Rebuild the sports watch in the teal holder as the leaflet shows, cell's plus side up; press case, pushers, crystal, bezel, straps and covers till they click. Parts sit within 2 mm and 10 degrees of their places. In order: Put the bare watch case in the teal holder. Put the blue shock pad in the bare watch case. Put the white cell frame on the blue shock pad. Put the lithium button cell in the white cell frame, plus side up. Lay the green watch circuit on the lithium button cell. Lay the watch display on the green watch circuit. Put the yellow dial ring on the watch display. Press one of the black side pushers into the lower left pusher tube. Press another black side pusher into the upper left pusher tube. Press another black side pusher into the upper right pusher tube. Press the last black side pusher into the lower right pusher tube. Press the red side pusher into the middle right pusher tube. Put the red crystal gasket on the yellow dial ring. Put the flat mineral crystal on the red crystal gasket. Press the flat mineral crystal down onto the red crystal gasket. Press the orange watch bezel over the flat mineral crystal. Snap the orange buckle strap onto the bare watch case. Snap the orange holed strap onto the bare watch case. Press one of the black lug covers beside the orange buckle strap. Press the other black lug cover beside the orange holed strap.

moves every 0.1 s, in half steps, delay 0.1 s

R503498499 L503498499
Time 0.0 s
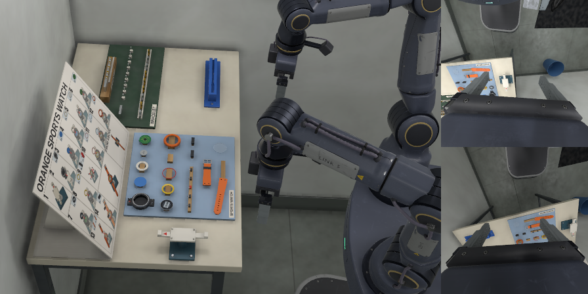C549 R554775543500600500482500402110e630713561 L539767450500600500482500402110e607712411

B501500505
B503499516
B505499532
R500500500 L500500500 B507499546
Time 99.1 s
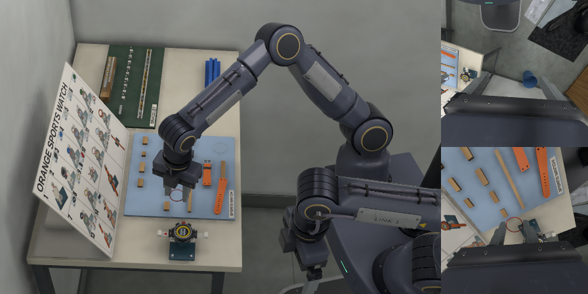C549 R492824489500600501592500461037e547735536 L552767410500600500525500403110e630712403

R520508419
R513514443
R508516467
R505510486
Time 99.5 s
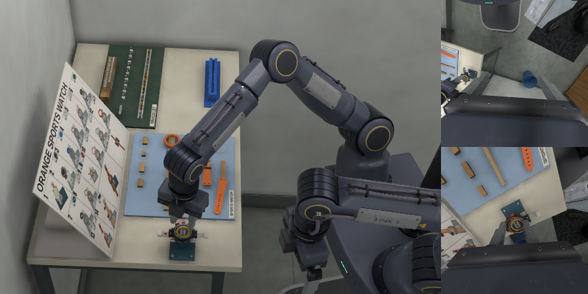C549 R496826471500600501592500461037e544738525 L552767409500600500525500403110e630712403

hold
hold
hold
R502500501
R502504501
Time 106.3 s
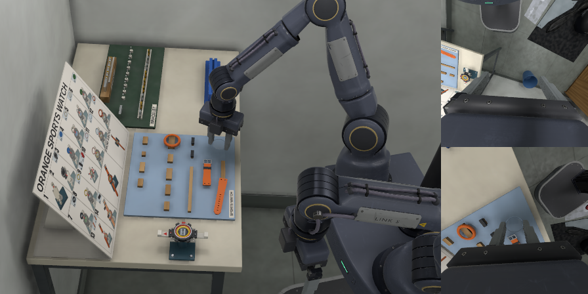C549 R517833543500600500592500461037e574723561 L552767410500600500525500403110e630712403

R469464384
R468474381
R469480379
R468484378
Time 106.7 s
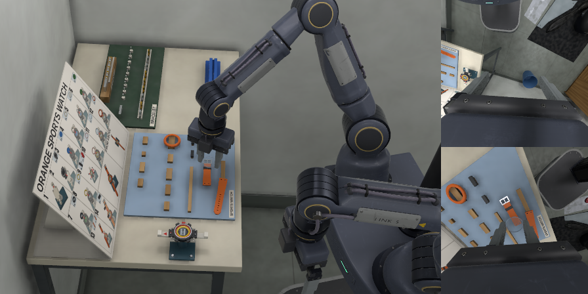C549 R510825518500600500592500461037e567724554 L552767410500600500525500403110e630712403

R468490381
R468492378
R469498384
R471502387
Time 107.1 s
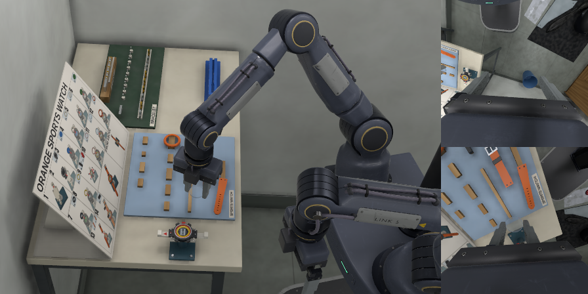C549 R502823492500600500592500461037e555729541 L552767410500600500525500403110e630712403

R475506403
R480508420
R485512444
R492514465
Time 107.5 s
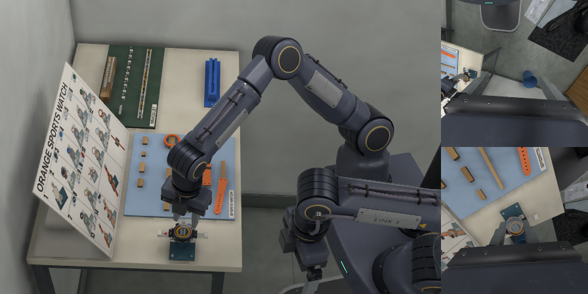C549 R497825471500600500592500461037e546736527 L552767409500600500525500403110e630712403

R497510486
hold
hold
hold
hold
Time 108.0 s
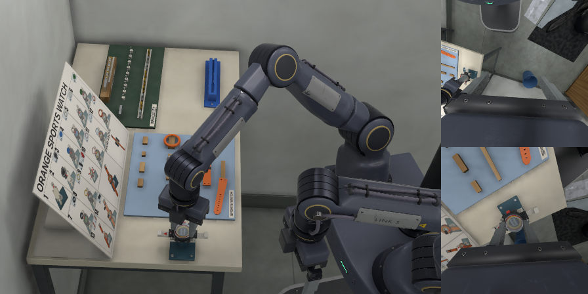C549 R496827468500600500592500461037e544738523 L552767410500600500525500403110e630712403

hold
hold
R502498504
hold
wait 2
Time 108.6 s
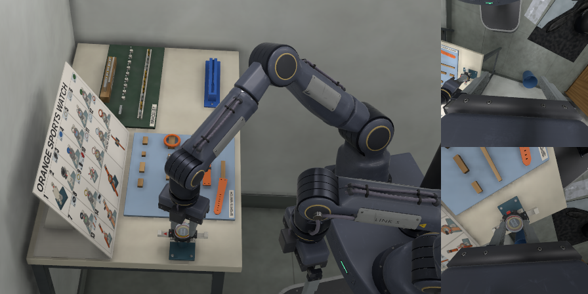C549 R496827469500600500592500461037e544738523 L552767410500600500525500403110e630712403

R501502498
R501506498
R502504501
R501502503500500500505
hold
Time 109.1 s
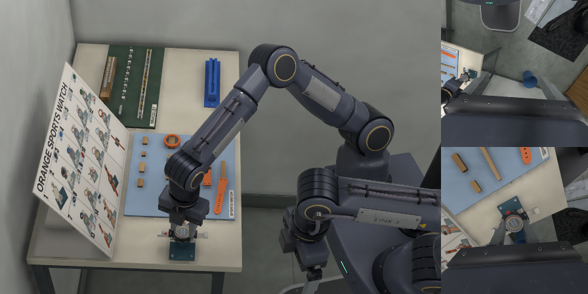C549 R496828468500600500592500461037e544739523 L552767409500600500525500403110e630712403

hold
hold
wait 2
R503492502
R503488502499498502472
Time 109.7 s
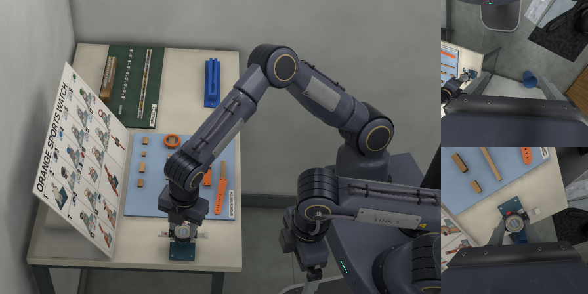C549 R496828469500600500592500461042e544739523 L552767410500600500525500403110e630712403

hold
R502496501500500500500
hold
hold
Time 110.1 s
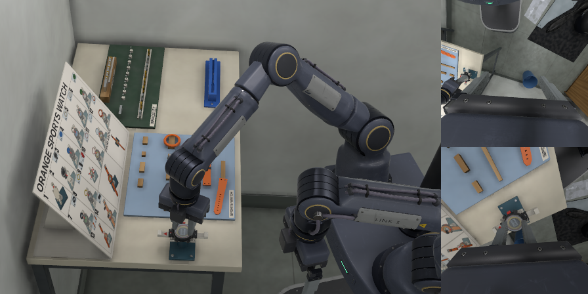C549 R496827469500600500592500461022e544738523 L552767410500600500525500403110e630712403

hold
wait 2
R502502501
R502506501
R502508501
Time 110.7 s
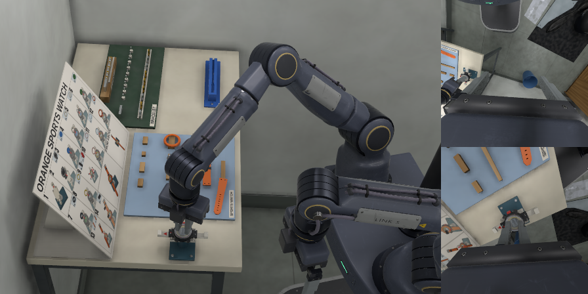C549 R496827469500600500592500461014e544738523 L552767410500600500525500403110e630712403

R502506501
R502506501
R502508501
hold
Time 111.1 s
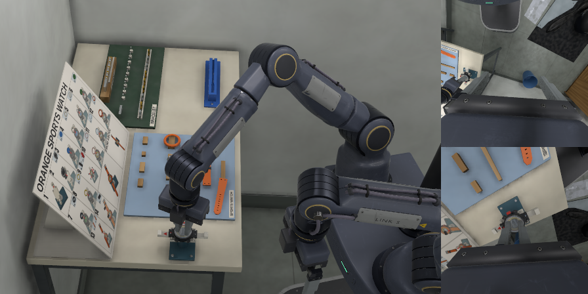C549 R496828469500600500592500461014e544738523 L552767410500600500525500403110e630712403

hold
R502494501e497504505
R503482507
R497472532500504500500
R496470563500508500505
